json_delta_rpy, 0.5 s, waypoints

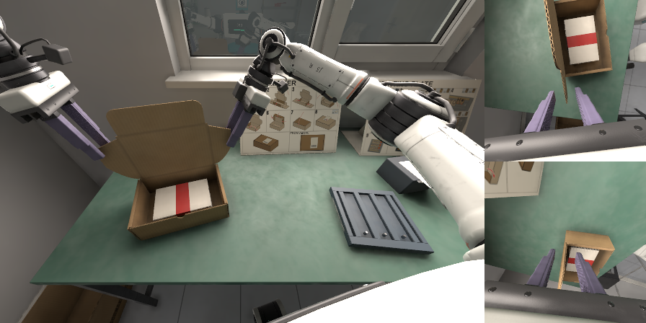R 563 -99 907, -1 47 -88, -100 0 1, 45. L 564 240 940, -2 -17 -98, -100 0 2, 45. Base. Head -16 44. Camera 149 -23 1209, 69 -20 -69, -27 -96 0

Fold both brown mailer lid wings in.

{"right": {"position": {"x": 0.0, "y": 6.5, "z": -10.6}, "rotation": {"roll": 0.0, "pitch": -0.1, "yaw": 0.1}, "grip": 0.15}, "left": {"position": {"x": 0.0, "y": -2.7, "z": -12.9}, "rotation": {"roll": 0.0, "pitch": 0.1, "yaw": 0.0}, "grip": 0.15}, "base": {"forward": 0.0, "left": 0.1, "turn_left": 0.0}, "head": {"pan": 0.2, "tilt": 0.0}}
